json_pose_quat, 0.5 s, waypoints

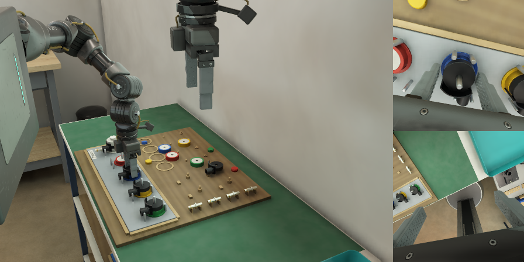R 456 -30 1308, 0 0 -100, 0 -100 0, 110. L 330 483 870, 1 0 -100, 24 -97 0, 58. Base. Camera 317 -689 1539, 18 89 -42, 98 -21 -1
{"right": {"position": [0.456, -0.030, 1.308], "rotation": [0.000, 1.000, 0.000, 0.000], "gripper": 0.110}, "left": {"position": [0.330, 0.483, 0.870], "rotation": [0.000, 0.992, 0.123, 0.005], "gripper": 0.058}, "base": [0.000, 0.000, 0.000]}

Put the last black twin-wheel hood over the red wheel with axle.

{"left": {"position": [0.385, 0.481, 0.910], "rotation": [0.001, 0.992, 0.123, 0.012], "gripper": 0.062}}
